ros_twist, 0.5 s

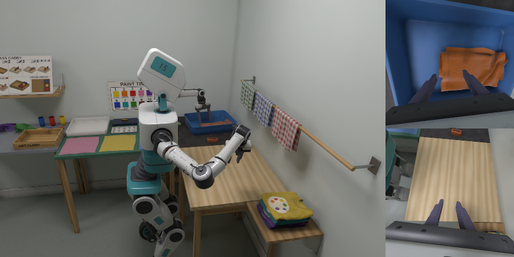R 436 -239 226, 5 43 -90, 99 -11 0, 40. L 483 626 79, 20 -4 -98, 95 27 18, 83. Base. Camera -33 -1416 1024, 18 88 -44, 98 -18 2

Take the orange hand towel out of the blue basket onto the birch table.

right_twist: {linear: {x: 0.000, y: 0.000, z: 0.000}, angular: {x: 0.00, y: 0.00, z: 0.00}}
right_gripper: {position: 0.040}
left_twist: {linear: {x: -0.019, y: 0.004, z: -0.042}, angular: {x: 0.13, y: 0.12, z: -0.42}}
left_gripper: {position: 0.080}
cmd_vel: {linear: {x: 0.000, y: 0.000}, angular: {z: 0.000}}
